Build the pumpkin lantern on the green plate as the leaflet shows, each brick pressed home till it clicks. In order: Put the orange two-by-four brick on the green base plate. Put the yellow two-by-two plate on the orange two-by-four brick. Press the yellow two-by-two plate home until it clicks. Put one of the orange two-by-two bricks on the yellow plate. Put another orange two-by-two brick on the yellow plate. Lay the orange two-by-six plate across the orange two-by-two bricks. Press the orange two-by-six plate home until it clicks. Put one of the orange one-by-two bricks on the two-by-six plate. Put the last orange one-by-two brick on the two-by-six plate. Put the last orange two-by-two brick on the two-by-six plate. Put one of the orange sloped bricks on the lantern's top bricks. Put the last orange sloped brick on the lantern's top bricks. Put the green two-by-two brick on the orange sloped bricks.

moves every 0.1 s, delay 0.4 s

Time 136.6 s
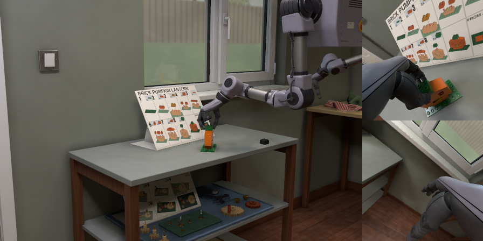C510 R683567822500600500436500577096t515488623i526605624m505606625r484606622l460602603e768492765 L533590712499600500598501481029t514476624i522432625m505432626r488457556l472460551e619548654

L501483498t501504501i500496500m500495500r500501505l500501504
L505476492t501504501i500496500m500494500r500502506l500501504
L510473483t501505500i501494500m500494500r500502506l500501505
L514473473t500508500i501491500m500491500r500501505l500501504
L515475466t500510500i501490500m500490500l500501504
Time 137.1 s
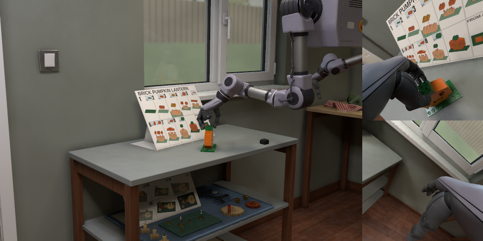C510 R684567821500600500436500577096t515488623i526605624m505606625r484606622l460602603e768491765 L533587712500600500598500481038t514480624i523427626m505427625r488458557l472461552e619548655

L513476466t500511500i501490500m500489500r500500502
L509477471t500511500i501490500m500489500
L505482478t500509500i501492500
L504488483
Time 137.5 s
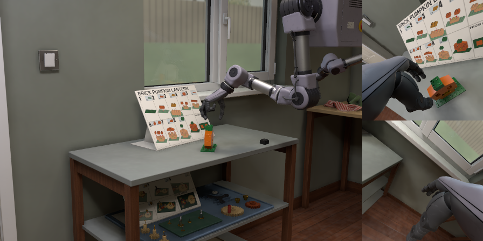C510 R684567822500600500436500577096t515488623i526605624m505606625r484606622l460602603e768491765 L538576703499600500598501481054t515487624i524419626m505418625r489460565l473462558e622547650

L502494491
hold
hold
hold
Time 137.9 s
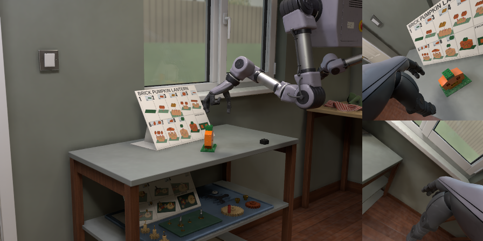C510 R683567821500600500436500577096t515488623i526605624m505606625r484606622l460602603e768491766 L541567691499600500598501481079t515500624i525407626m505406625r489460566l473462560e623545636

hold
hold
hold
hold
